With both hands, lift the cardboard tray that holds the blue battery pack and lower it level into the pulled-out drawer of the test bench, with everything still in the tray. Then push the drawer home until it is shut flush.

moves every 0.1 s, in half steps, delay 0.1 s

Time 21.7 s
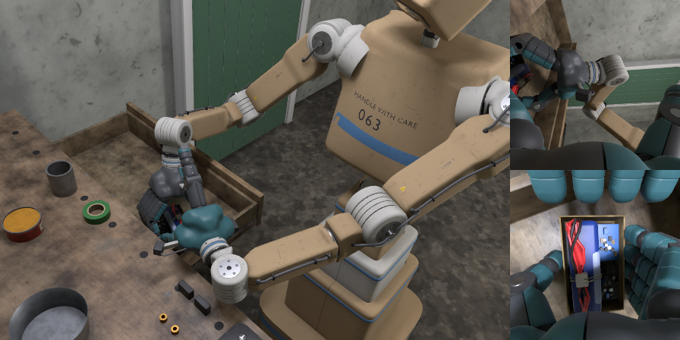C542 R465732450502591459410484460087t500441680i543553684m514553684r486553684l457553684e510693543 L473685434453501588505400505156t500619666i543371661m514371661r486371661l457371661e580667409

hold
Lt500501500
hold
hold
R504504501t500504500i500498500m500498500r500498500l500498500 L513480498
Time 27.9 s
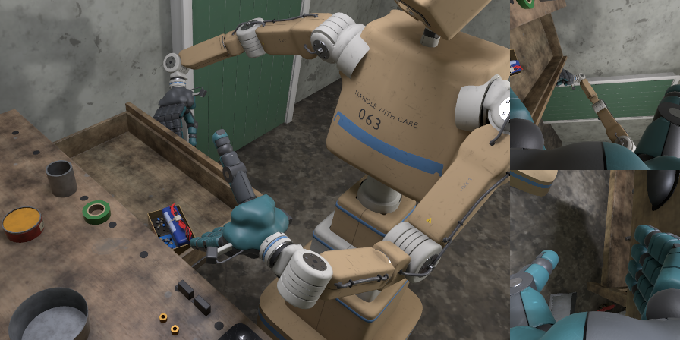C542 R453743564512568428451440436113t500428680i543567684m514567684r486567684l457567684e516657592 L494655409438502578505400506156t500619666i543371661m514371661r486371661l457371661e600683399

R443494432503512510500l500502499
R439494426502514511500l500503499
R439492426502514511500
R441492427502514513500l500504499
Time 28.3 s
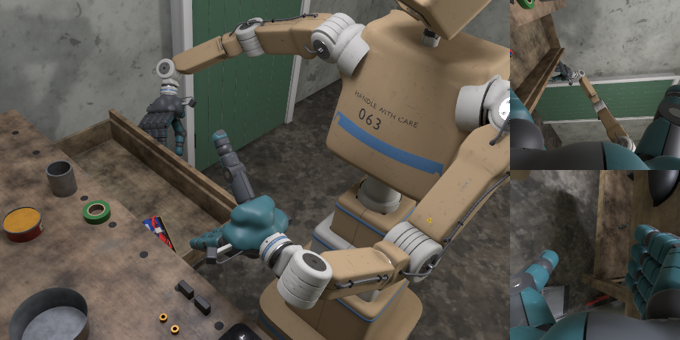C542 R442743550501570429449439439112t500428680i543566684m514566684r486566684l457566684e515656591 L493655409438502578505400506156t500619666i543371661m514371661r486371661l457371661e600683399

R441492427502514513500
R441494425502514513500l500505499
R439494424501514515500
R439494426501514515500
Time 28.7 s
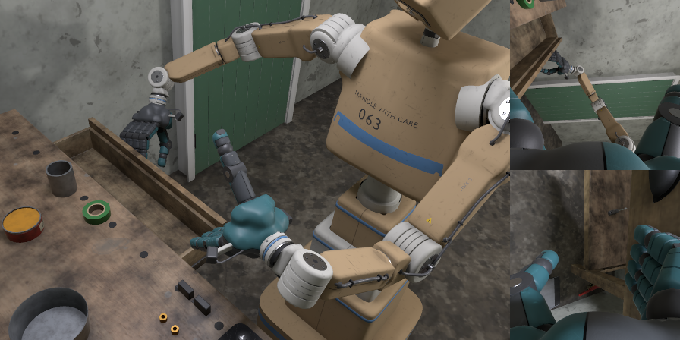C542 R431743536490571431448437442112t500428680i543566684m514566684r486566684l457566684e512659588 L494655409438502578505400506156t500619666i543371661m514371661r486371661l457371661e600683399

R441494427501512515500l500506498
R441494427503512516500
R441494427503512516500l500507498
R441494427501512515500
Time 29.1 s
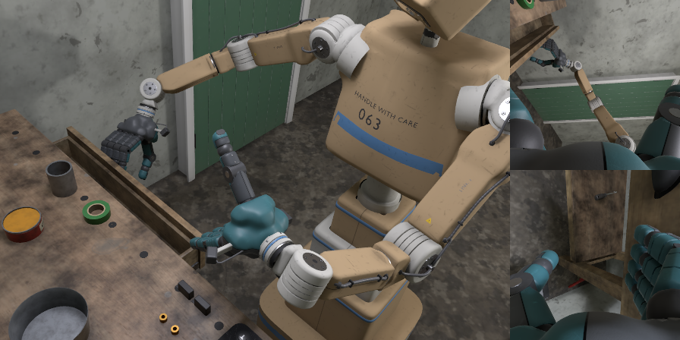C542 R416744519475571434449433447113t500428680i543566684m514566684r486566684l457566684e509665581 L494655409438502578505400506156t500619666i543371661m514371661r486371661l457371661e600683399

R444496430501510515500l500507498
R449496434501510515500
R451494439501510515500l500508498
R456494445502508513500i500501500m500501500r500501500
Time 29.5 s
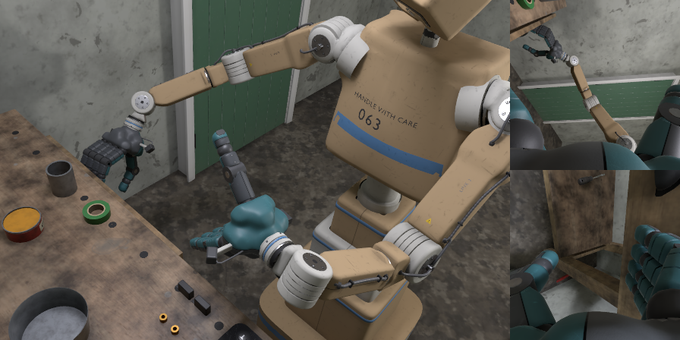C542 R404745505463569437451428451113t500428680i543567684m514567684r486567684l457567684e505671571 L494655409438502578505400506156t500619666i543371661m514371661r486371661l457371661e600683399

R461494448502506513500
R466496452502506511500l500508498
R468496457503506510500
R471494462503504510500
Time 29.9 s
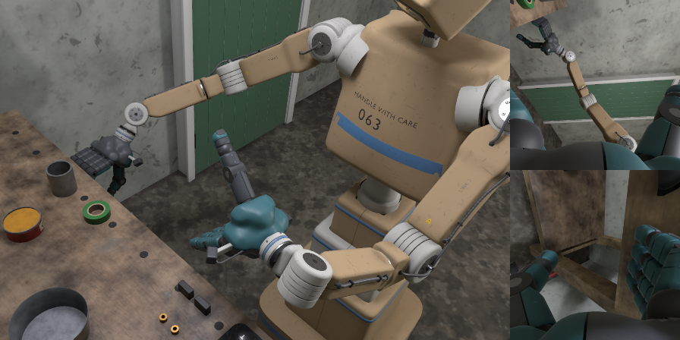C542 R395745496454566440453425453114t500428680i543567684m514567684r486567684l457567684e502676561 L494655409438502578505400506156t500619666i543371661m514371661r486371661l457371661e600683399

R477494469501502509500
R482494473502502507500l500509498
R486494478502502505500
R491496484
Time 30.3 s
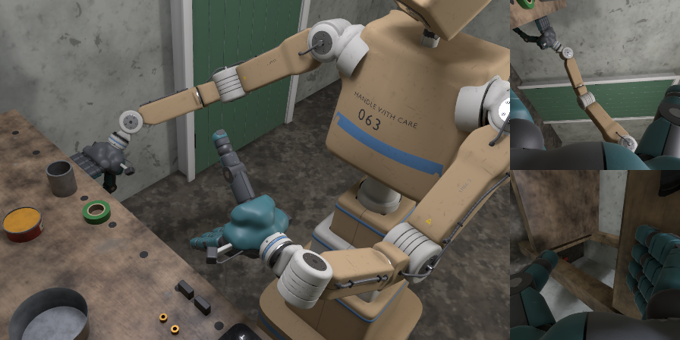C542 R389745489449564442456423454115t500428680i543569683m514569683r486569683l457569683e499678553 L494655409438502578505400506156t500619666i543371661m514371661r486371661l457371661e600683399

R496496492l500501500
hold
hold
R499496496
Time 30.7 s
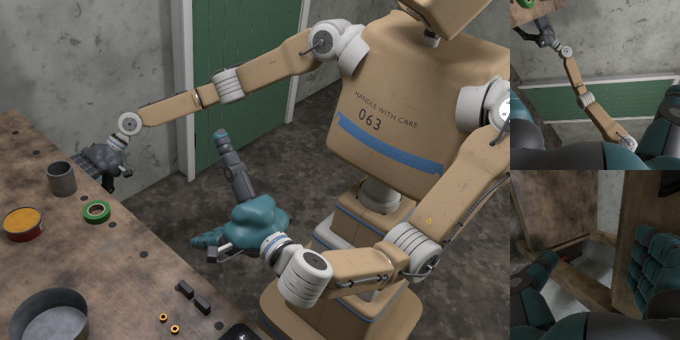C542 R388745488448563442457423454114t500428680i543568684m514568684r486568684l457568684e499678551 L494655409438502578505400506156t500619666i543371661m514371661r486371661l457371661e600683399

hold
Rm500501500 Lt500499500
R499496496r500501500
R498496493l500503499 Lt500499501
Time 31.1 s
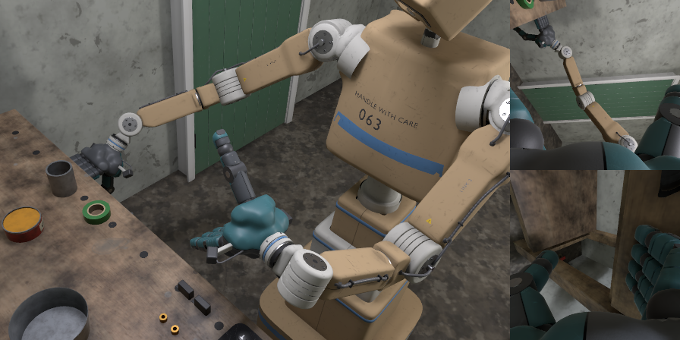C542 R388745488448563442457422454114t500428680i543568684m514568684r486568684l457568684e499679551 L494655409438502578505400506156t500619666i543371661m514371661r486371661l457371661e600683399

R496496492 Lt500499501
Ri500501500l500504499
Rm500502500r500502500
Ri500502500 Lt500499501
Rm500503500r500503500l500505499
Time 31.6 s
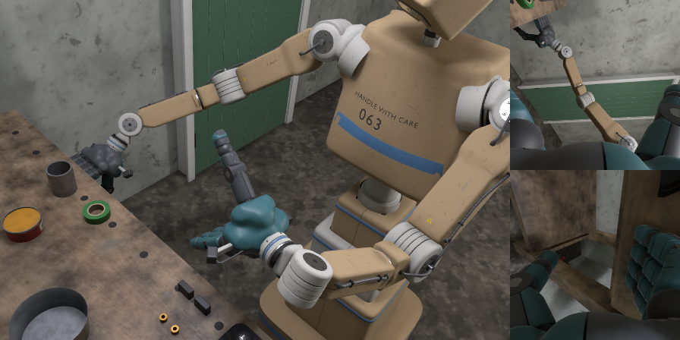C542 R388745488448562442457422454113t500428680i543567684m514567684r486567684l457567684e499679550 L494655409438502578505400506156t500618667i543371661m514371661r486371661l457371661e600683399

R507494504
R527494526503496492500i500503500 Lt500501499
R548492552500492487500i500501500m500501500r500501500 Lt500502498
R562490572499488485500i500499500m500499500r500499500l500499500 Lt500502499
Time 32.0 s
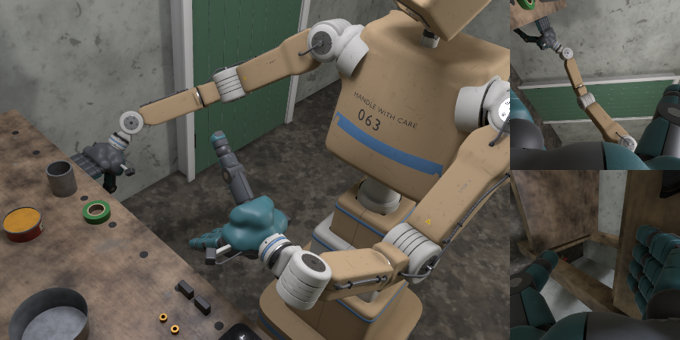C542 R391745491451564442456424453116t500428680i543570683m514570683r486570683l457570683e500678553 L493655408438502578505400506156t500618667i543371661m514371661r486371661l457371661e600683399

R566488573499488485500 Lt500499501
R562490566499488485500
R554492559498490487500 Lt500499500
R545494549499490489500 Lt500501499
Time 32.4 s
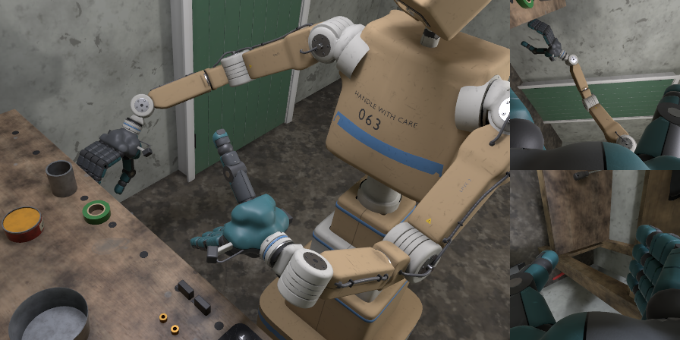C542 R404744505462568437452428450115t500428680i543569683m514569683r486569683l457569683e504673569 L494655409438502578505400506156t500618667i543371661m514371661r486371661l457371661e600683399

R538496543499492491500 Lt500501499
R533494534498494493500 Lt500499501
R523494525499496496500
R511494510
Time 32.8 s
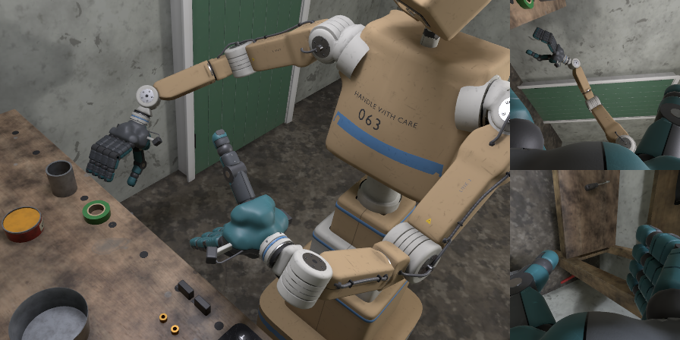C542 R411744514469570435450430448115t500428680i543569683m514569683r486569683l457569683e507668577 L494655409438502578505400506156t500618667i543371661m514371661r486371661l457371661e600683399

R506496502501498498500 Lt500501500
hold
R503494499 Lt500502498
hold
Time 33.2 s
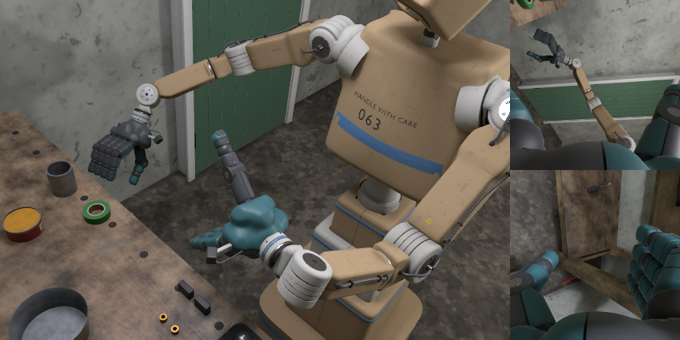C542 R412744514471570435450431448115t500428680i543569683m514569683r486569683l457569683e507667577 L494655409438502578505400506156t500618667i543371661m514371661r486371661l457371661e600683399

hold
Lt500499501
hold
hold
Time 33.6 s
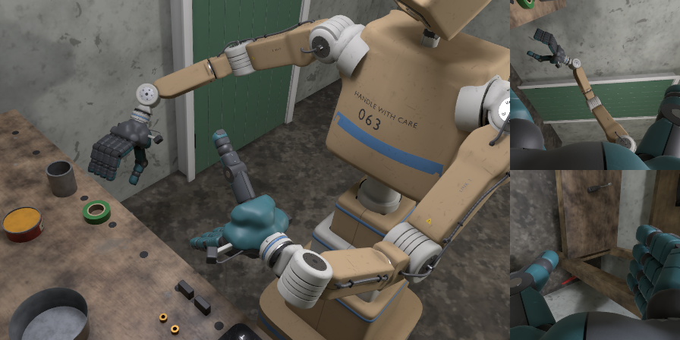C542 R412744514471570435450431448115t500428680i543569683m514569683r486569683l457569683e507667577 L494655409438502578505400506156t500619666i543371661m514371661r486371661l457371661e600683399

hold
Lt500501499
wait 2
Lt500499501
hold
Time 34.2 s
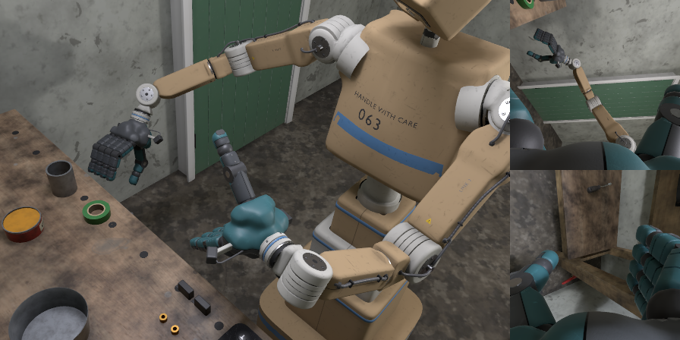C542 R412744514471570435450431448115t500428680i543569683m514569683r486569683l457569683e507667577 L494655409438502578505400506156t500618666i543371661m514371661r486371661l457371661e600683399

hold
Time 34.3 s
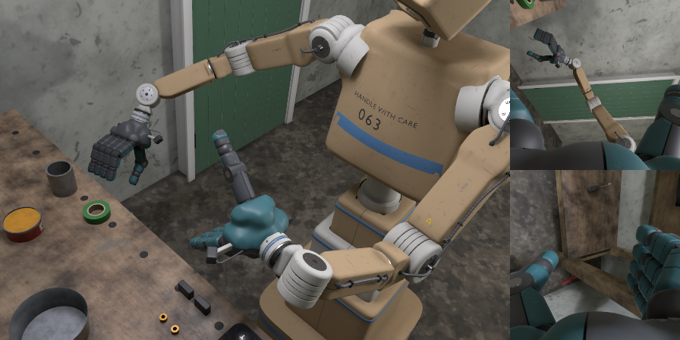C542 R412744514471570435450431448115t500428680i543569683m514569683r486569683l457569683e507667577 L494655409438502578505400506156t500618666i543371661m514371661r486371661l457371661e600683399

Lt500501500
Lt500502499
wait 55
Lt500499501
hold
hold
Lt500501500
hold
hold
hold
hold
hold
hold
hold
hold
hold
hold
hold
hold
hold
hold
hold
hold
hold
hold
hold
hold
hold
hold
hold
hold
hold
hold
hold
hold
hold
hold
hold
hold
hold
hold
hold
hold
hold
hold
hold
hold
hold
hold
Lt500499501
hold
hold
Lt500501500
hold
hold
hold
hold
hold
hold
hold
hold
hold
hold
hold
hold
hold
hold
hold
hold
hold
hold
hold
hold
hold
hold
hold
hold
hold
hold
hold
hold
hold
hold
hold
done
